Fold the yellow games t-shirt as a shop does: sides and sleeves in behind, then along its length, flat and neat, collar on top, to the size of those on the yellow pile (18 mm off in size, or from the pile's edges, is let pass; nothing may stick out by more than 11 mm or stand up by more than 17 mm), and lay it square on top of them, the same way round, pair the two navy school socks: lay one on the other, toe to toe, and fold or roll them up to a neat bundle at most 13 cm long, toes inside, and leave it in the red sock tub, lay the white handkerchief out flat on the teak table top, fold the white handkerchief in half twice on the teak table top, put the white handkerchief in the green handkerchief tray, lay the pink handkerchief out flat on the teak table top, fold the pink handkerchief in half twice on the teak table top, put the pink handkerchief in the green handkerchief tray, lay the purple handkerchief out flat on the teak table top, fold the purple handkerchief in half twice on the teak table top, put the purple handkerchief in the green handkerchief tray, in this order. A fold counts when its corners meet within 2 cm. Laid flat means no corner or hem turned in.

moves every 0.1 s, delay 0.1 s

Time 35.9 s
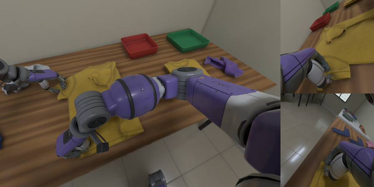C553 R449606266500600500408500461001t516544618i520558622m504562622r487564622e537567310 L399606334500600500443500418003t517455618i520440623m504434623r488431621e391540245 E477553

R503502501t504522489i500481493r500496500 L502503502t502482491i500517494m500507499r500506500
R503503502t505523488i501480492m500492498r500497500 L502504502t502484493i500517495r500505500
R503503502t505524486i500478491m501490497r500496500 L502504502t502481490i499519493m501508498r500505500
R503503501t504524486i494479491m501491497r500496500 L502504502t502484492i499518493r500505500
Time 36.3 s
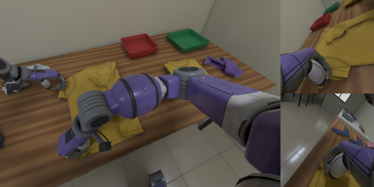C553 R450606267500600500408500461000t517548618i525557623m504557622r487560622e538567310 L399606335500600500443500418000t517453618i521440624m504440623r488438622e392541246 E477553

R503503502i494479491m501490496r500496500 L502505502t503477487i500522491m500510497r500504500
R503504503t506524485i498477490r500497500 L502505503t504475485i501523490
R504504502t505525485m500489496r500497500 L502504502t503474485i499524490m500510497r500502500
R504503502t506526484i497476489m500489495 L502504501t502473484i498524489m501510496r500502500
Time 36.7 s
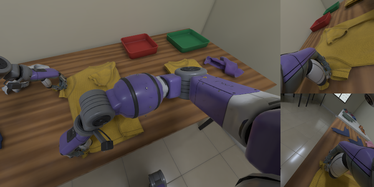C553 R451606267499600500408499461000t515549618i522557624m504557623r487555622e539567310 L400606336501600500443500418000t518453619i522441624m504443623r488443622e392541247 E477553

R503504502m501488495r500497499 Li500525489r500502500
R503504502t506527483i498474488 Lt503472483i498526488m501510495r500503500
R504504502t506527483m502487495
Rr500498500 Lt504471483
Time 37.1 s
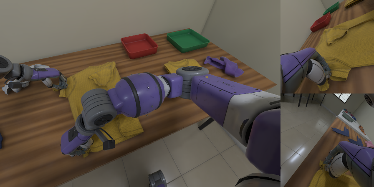C553 R452605268499600500408499461000t515549619i522557625m504556624r487553622e540566310 L401606337501600500443500418000t517453619i520441625m504444624r488446622e393541248 E477553

R502503501t506528482i497474487 Lt503471482i498527487m501510495r500501500
Rt506529482m500487494 L501504500t503471482m501510496r500501500
Rr501498500
R501504501 Li497528487r500501500
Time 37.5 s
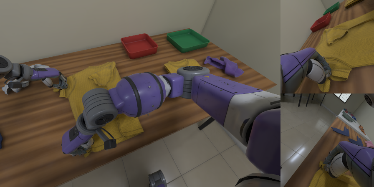C553 R452605268499600500408499461000t515548620i522556625m504556625r487552622e541566310 L401605337501600500443501418000t519451619i522440626m505446623r488447622e393541248 E477553

Ri497473486m502487493 Lm500509495
R501503501t506530481r500498499 Lt503472482r500501500
Li497528487m500508496r500501500
Rm500486493 Lt503475484i496528486m500507497r500501500
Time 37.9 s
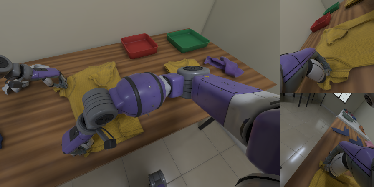C553 R452605268499600500408499461000t515549620i522556625m505556625r488551622e541566310 L401605337501600500443500418000t518447618i523442626m505450622r488448622e393541248 E477553

Lr500501500
Li497528486m499507496r500501500
Lt503474483m499508496r500501500
Lr500501500
Li497529486r500501500
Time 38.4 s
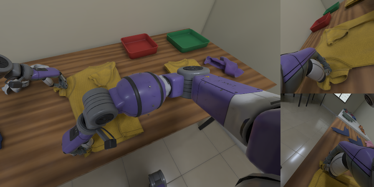C553 R452605268499600500408500461000t515549620i522556626m506556625r487550622e541566310 L401605337501600500443500418000t517446619i522442626m503451622r488450622e393541248 E477553

Lt504474482r500501500
hold
Li497530485r500501500
hold
hold
Lm502506497
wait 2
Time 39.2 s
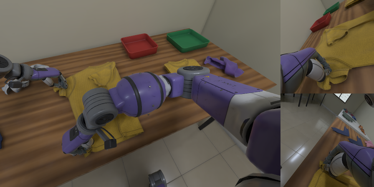C553 R452605268499600500408500461000t515549620i522557626m506556626r487550622e541566311 L401605337501600500443501418000t517446619i522442626m504452622r488452622e393541248 E477553

hold
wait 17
L499504499
R501500500499500501500 L500498499499501502500
R501497501498500503500 L501491500
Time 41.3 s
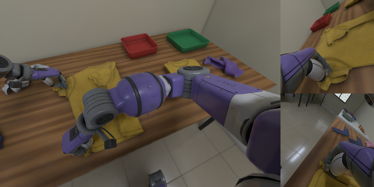C553 R452605268499600500408499461000t515549620i522557626m506556626r487550622e541566310 L401605337500600500443500418000t517447619i523443626m505452623r488452622e393541248 E477553

R502495501497500505500 L503485501499502502500
R503494500497500506500 L505482502499503501500
R503493501497500507500 L508482503499503501500
R503493502497500507500 L510481505500503501500
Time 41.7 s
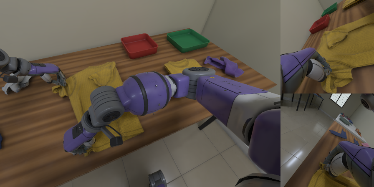C553 R453603268492600496408491461000t515549620i522556626m506556626r487550622e545567310 L402599337498600499440498420000t517447619i523443626m505452623r488452622e392538248 E477553

R505494502497500507500 L513483506499503501500
R506494502497500508500 L517483507499503502500
R507494503496500508500 L521483508499503502500
R507495503496500508500 L522485509499503501500e508488512
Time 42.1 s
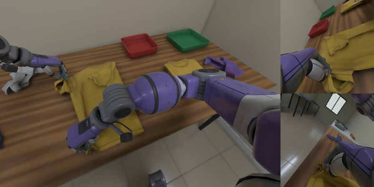C553 R455600269481598492410479462000t515549620i522556626m506556626r487550622e553568309 L409591340495600498437495423000t518447619i523443626m505452623r488452622e394534251 E477553

R508496503496500509500 L525488511499504501500
R509496504496500510500m499485492 L528490512500504501500
R509497504496500509500 L529494512499504501500
R509498504496500509500 L529496512499504502500
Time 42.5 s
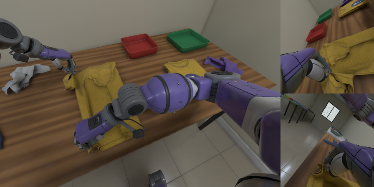C553 R458598270468594486414465464000t515549620i522556626m505556626r487550621e563568307 L419587344494600497433494426000t518447619i523443626m505452623r488452622e398530256 E477553

R509500504496500509500i497472486r500499500 L529500512499504502500
R509501503496500509500 L528503512499503501500
R508501502496500509500m501485492 L526506511499503501500e517499515
R508502503496500509500t507531480 L524508510499504502500
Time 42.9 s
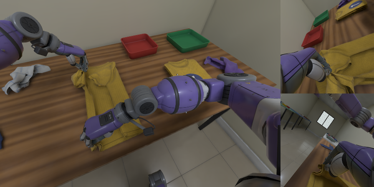C553 R461598271456588481419452466000t514549620i522556626m504556626r487549622e573568304 L432587349491600495429491430000t518447619i523443626m505452623r488452622e405530264 E477553

R507503503496500508500 L520510509500504502500
R506503503497500508500e512498494 L519512507500503501500
R505504502497500508500e510503492 L515513506499503501500
R504504502497500507500e509509488 L511513505499503501500
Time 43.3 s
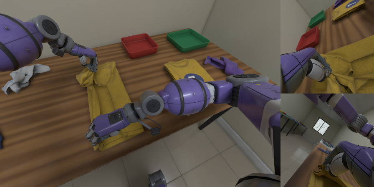C553 R464598272445581477426441469000t515549620i522556626m505556626r487549622e579567302 L440591353489599495426488434000t518447619i523443626m505452623r488452622e412531269 E477553

R503504501497500507500m500484492e507515484 L509513503499503501500
R502504501498500506500 L506513502
R501504500498500506500 L503512502500502501500
R501503500498500505500 L502510501500502501500
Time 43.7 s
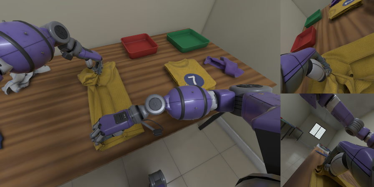C553 R465600273438574474432433472000t516549621i523556626m508556626r487549622e583572296 L443597354487599494423487437000t518447619i523443626m505452623r488452622e417534272 E477553

R500502500498500503500 L501506500
R500500500 L500502500
hold
hold
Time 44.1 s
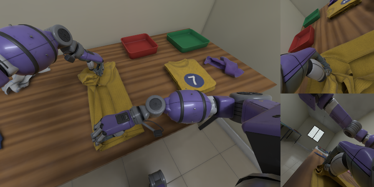C553 R465600273435571472434430473000t516549621i523556626m508557627r487549622e584576292 L443599354487599494423486438000t518447619i523443626m505452623r488452622e418536273 E477553

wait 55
L503498501500499499500
R501500501 L506497501501498498500
R503500501 L510496501501498498500
R503500501 L511495501502497497500
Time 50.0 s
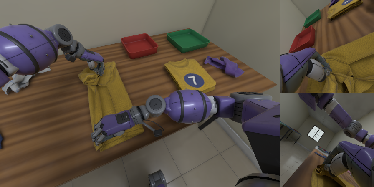C553 R465600273435571472434430473000t516549621i523556626m508557627r487549622e584576292 L445598355488599495423487437000t518447619i523443626m505452623r488452622e418536273 E477553

R503500501501500501500 L513495502502496496500
R504500501 L513497502502496496500
R504500501 L514499502502496496500
R504500501 L514500502502496496500
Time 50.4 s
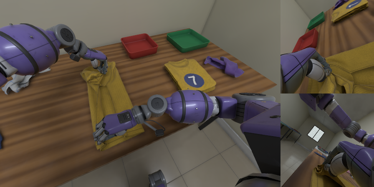C553 R466600274435571473435429473000t516549621i523556626m508557627r487549622e585575290 L450597355493600497426493433000t518447619i523443626m505452623r488452622e417535272 E477553

R503500501 L513501502502496497500
R503500501 L511502501501497497500
R502501501 L509502501501497497500
R502501501 L507502501501498498500e500498500
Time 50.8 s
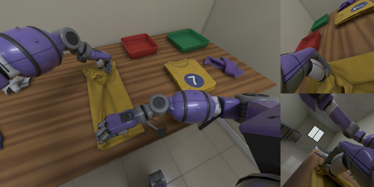C553 R468600274435571473435429472000t516549621i523556626m508557627r487549622e586575290 L456597356498600499430498429000t518447619i523443626m505452623r488452622e417536272 E477553

hold
hold
L500500500
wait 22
R497498499501500498500 L495495498
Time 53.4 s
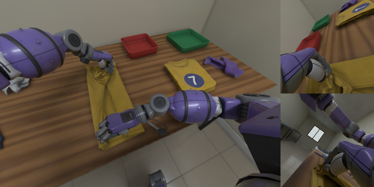C553 R468600274435571473435429473000t516549621i523556626m508557627r487549622e587575289 L458597356500600500431499428000t518447619i523443626m505452623r488452622e417536272 E477553

R494496497502500496500 L491490497
R492496497502500495500 L488487496
R492496497502501495500 L487488495500499499500
R492496496502500495500e488481523 L485488495
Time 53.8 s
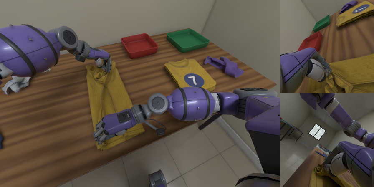C553 R466599274438574474431433471000t516549621i523556626m508557627r487549622e585572294 L455594355499600500431500428000t518447619i523443626m505452623r488452622e414534271 E477553

R492496496502500494500e486479524 L485488495
R491497497503500494500e484481522 L484488495
R490498496503500494500e483487517 L482489493
R488499494503500492500e481498510 L479489491500499500500
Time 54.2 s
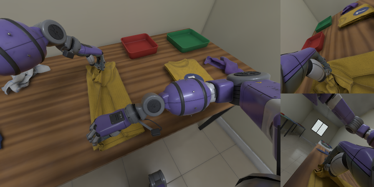C553 R463598272444580478426440469000t516549620i523556626m508557627r487549622e579564303 L448589353500600500432500427000t518447619i523443626m505452623r488452622e409532267 E477553

R487500494503500491500 L476489491500497500500
R486501495503500491500 L474490490500497500500
R487502495504500491500 L473491490500497500500
R489501496504501491500 L478493492500497500500
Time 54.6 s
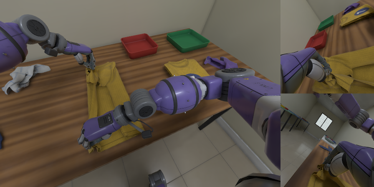C553 R458599270455587481420451466000t516549620i523556626m508557627r487549622e570565307 L438584349500600500434500425000t518447619i523443626m505452623r488452622e403530262 E477553

R492500497504501491500 L485496494500497500500
R496500499502500496500 L496500499499500500500
R499501500500500501500 L506503504499502500500e506499506
R501501501499500503500 L515506507500503500500e509500509
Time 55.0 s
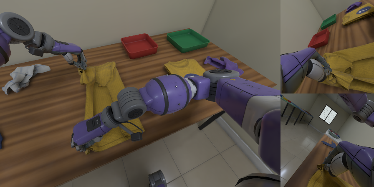C553 R455599269464592486415461465000t516549620i523556626m508557627r487549622e563567308 L432583347500600500436500423000t518447619i523443626m505452623r488452622e399529258 E477553

R502501501499500504500 L518507509500503500500
R501501500499500504500 L520509510500503500500
R502501501498500503500 L519510510500503500500
R502500501498500503500 L516510508
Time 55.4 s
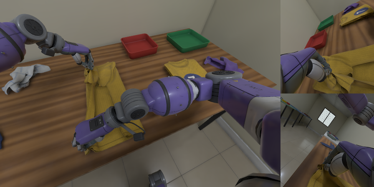C553 R455600269459590484417456466000t516549620i523556626m508557627r487549622e565568307 L439586350500600500433500426000t518447619i523443626m505452623r488452622e404530263 E477553

R503500501499500503500 L513511506500501500500
R503501501499500503500 L512512505500502500500
R504501501499500503500 L511512505
R504500502499500503500 L510513505501501500500
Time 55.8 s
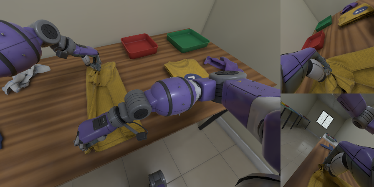C553 R456600269456588482419452466000t516549620i523556626m508557627r487549622e568567306 L445590353500600500431500428000t518447619i523443626m505452623r488452622e409533267 E477553

R505500502499500503500 L509514504501501500500
R505500502499500503500 L507513504500501500500
R505500501499500502500 L506512504500501500500
R503500501499500501500 L504507502
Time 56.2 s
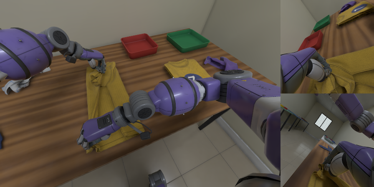C553 R458600270452585481421448467000t516549620i523556626m508557627r487549622e571566306 L449596355500600500429500429000t518447619i523443626m505452623r488452622e413537269 E477553

hold
L500500500
hold
hold
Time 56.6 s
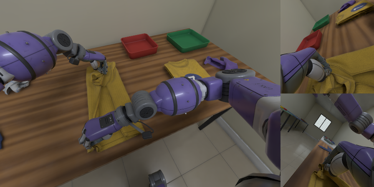C553 R458600270451585480422447468000t516549620i523556626m508557627r487549622e572565306 L450598356500600500429500430000t518447619i523443626m505452623r488452622e414538270 E477553

hold
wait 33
L498492498500499500500
L495483497e492486496
L491479496500498500500
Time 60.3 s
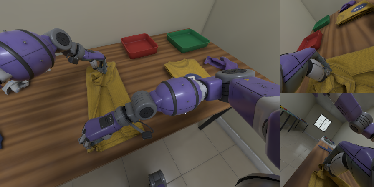C553 R458600270451585480422447468000t516549620i523556626m508557627r487549622e572565306 L449596355500600500430500429000t518447619i523443626m505452623r488452622e413537269 E477553

L490480495500498500500
L488481494500497500500
L486481494
L484483493499498500500
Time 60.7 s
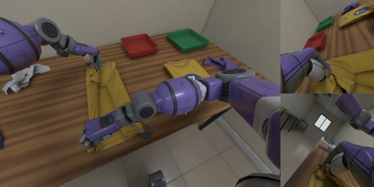C553 R458600270451585480422447468000t516549620i523556626m508557627r487549622e572565306 L444587353500600501432500427000t518447619i523443626m505452623r488452622e409532267 E477553

L483485492499497500500
L477487489500496500500
L471489486500496500500e481491481
L466491485500496500500
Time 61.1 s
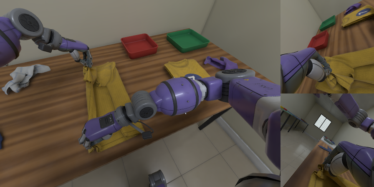C553 R458600270451585480422447468000t516549620i523556626m508557627r487549622e572565306 L436581349500600500436500424000t518447619i523443626m505452623r488452622e403528262 E477553

L465492485500496500500
L469494487499495500500
L478496491499496500500
L495500498500499500500
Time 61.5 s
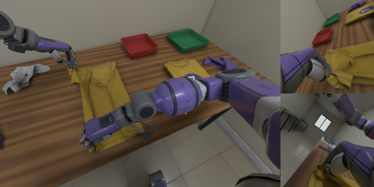C553 R458600270451585480422447468000t516549620i523556626m508557627r487549622e572565306 L422578343500600500441500419000t518447619i523443626m505452623r488452622e395526253 E477553

L510504505500503500500
L523509512500504500500
L530512516500504500500e517503520
L530513516500505500500
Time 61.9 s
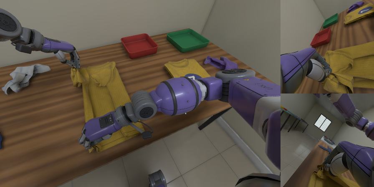C553 R458600270451585480422447468000t516549620i523556626m508557627r487549622e572565306 L428580346500600500438500422000t518447619i523443626m505452623r488452622e397527255 E477553

L529513515500505501500
L524515512500504500500
L519514509500503500500
L516515508500502500500
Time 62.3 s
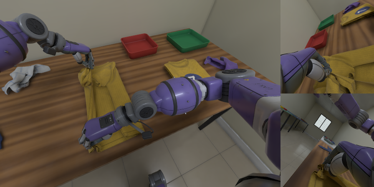C553 R458600270451585480422447468000t516549620i523556626m508557627r487549622e572565306 L439586352500600499433500426000t518447619i523443626m505452623r488452622e405530264 E477553

L515515508501502500500
L513517507501503500500
L512516506
L510516505500502500500
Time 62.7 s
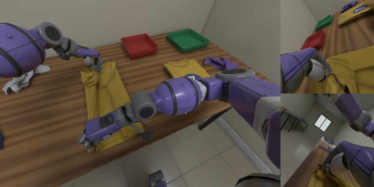C553 R458600270451585480422447468000t516549620i523556626m508557627r487549622e572565306 L445593355500600500430500428000t518447619i523443626m505452623r488452622e410535268 E477553

L508514504500502500500
L505509502
hold
hold
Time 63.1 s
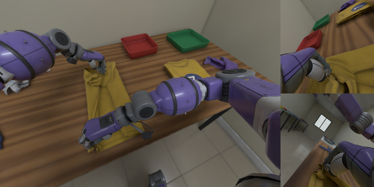C553 R458600270451585480422447468000t516549620i523556626m508557627r487549622e572565306 L448598356500600500429500430000t518447619i523443626m505452623r488452622e414538270 E477553

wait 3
R501501501500500499500 L501500501i496528486
R502502501501500498500t503522487i497478490m497487493r500502500 L502500502t502482489i497523489m499503498r500497500
R503502501501499498500t501503498i498492496m497495496r500508500 Lt499501500i498509496m499494501r500492500
R503502501501499498500t500490503i499499499m497499498r500508500 L501500501t498514505i499502499m499492503r500492500
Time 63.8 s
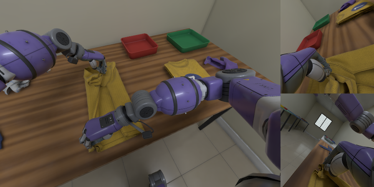C553 R459600271452586481421449467000t515549620i522557626m507557627r487550621e572565306 L448598357500600500429500430000t517447619i522442626m504452622r488450622e415538270 E477553

R503503501502500495500t501481504i500506499m498506499r500509500 Lt498523505i499496499m500485503r500489500
R503503501502500493500t501484505i499502499m499502499r500504500 L501500500t498520505i499500499m500491502r500497500
R504502501503500492500t500486502i499508500m499507500r500507500 Lt499514502i499494500m500492501r500494500
R504502502504500492500t500497500i500503500m500502500r500504500 Lt500508500i500493500m500493500r500492500
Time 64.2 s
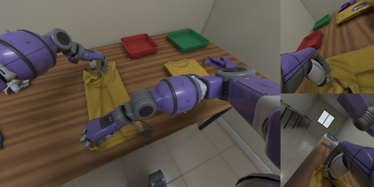C553 R461601271459590483417456465013t515532625i521560625m504560625r487559621e572565307 L449598357500600500429500430012t515467624i521441625m504439625r488441622e415538271 E477553

R504503502504500492500t500495499i500507500m500507500r500508500 L499496500t500505500i500493500e499494501
R505503502503500492500t500500499i500501500m500502500r500503500 L499492500m500497500
R506502503503500492500t500494500i500506500m500507500r500507500 L498487500r500499500
R506501503503500492500t500498500i500502500m500503500r500503500 L498485499
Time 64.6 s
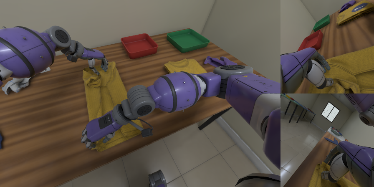C553 R463603272470595488413468463023t515528624i521566625m504566625r487566621e570563308 L448595357500600500429500430025t515473624i521434625m504433625r488433622e415536271 E477553

R507500503503500493500t500495500i500505500m500505500r500505500 L497486498
R509500504503500494500m500502500r500502500 L496489497t500498500i500502500m500502500r500502500
R513500505502500494500t500496500i500503500m500503500r500503500 L490494495500501500500t500494499r500503500
R515500506502500495500i500503500m500502500r500502500 L484498493500503500500t500497500m500502500r500502500
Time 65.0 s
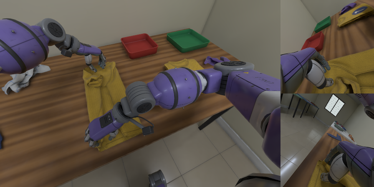C553 R467603274480598492410478462033t515523624i521571625m504571625r487571621e569561310 L447590356500600500429500430023t515473624i521434625m504434625r488434622e413533270 E477553

R517500507502500495500i500502500m500502500r500502500 L476500488500503500500t501495499i500503499m500502499r500502500
R518500507502500494500t500498500r500502500 L470499485500503500500t501486496i500508498m500505498r500503500
R518500507502500494500i500501500m500501500 L469500485500503500500t500499500i500501500m500501500e483499485
R517500508502500495500i500501500m500501500 L472501486500503500500t501490497i500505499m500503499
